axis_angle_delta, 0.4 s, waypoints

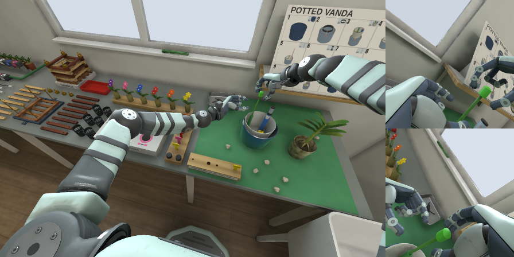R 674 -126 1049, 1 10 -99, 87 48 6, 36, tips 12 15 104, 20 64 105, 5 64 105, -8 34 55. L 657 -76 1002, 14 -99 0, -99 -14 -1, 25, tips 13 -13 104, 13 -65 106, 5 -36 62, -8 -34 55. Base. Head 15 51. Camera 130 19 1445, 60 16 -78, 25 -97 0

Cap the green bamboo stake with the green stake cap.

right position: 0.0 0.0 3.4; rotation: -0.97 0.21 -0.08 6.2; gripper: 3.7; thumb: 0.0 0.0 0.0; index: 0.0 -0.1 0.0; middle: 0.0 0.0 0.0; ring: 0.0 0.0 0.0
left position: 0.0 0.0 0.0; gripper: 2.6; thumb: 0.0 0.0 0.0; index: 0.0 0.0 0.0; middle: 0.0 0.0 0.0; ring: 0.0 0.0 0.0
base: 0.0 0.0 0.0
